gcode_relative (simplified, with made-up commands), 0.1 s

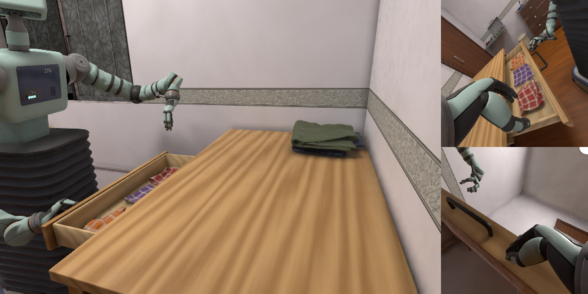R 354 -200 696, 89 32 -32, 30 11 95, 0, tips 13 36 104, 18 43 105, 4 43 105. L 496 225 875, 0 -1 -100, -18 98 -1, 44, tips 12 -11 104, 17 -68 105, 3 -67 105. Base. Camera 971 -878 1160, -21 93 -31, 98 21 -4

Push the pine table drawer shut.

T1 G91 G1 X0.1 Y-0.6 Z-0.1 A0.0 B0.0 C-0.2 S0.0
T1 M100 (thumb) -0.4 -2.6 1.9
T1 M100 (index) 0.1 1.2 1.2
T2 G91 G1 X0.0 Y0.0 Z0.0 A0.0 B0.0 C0.0 S44.3
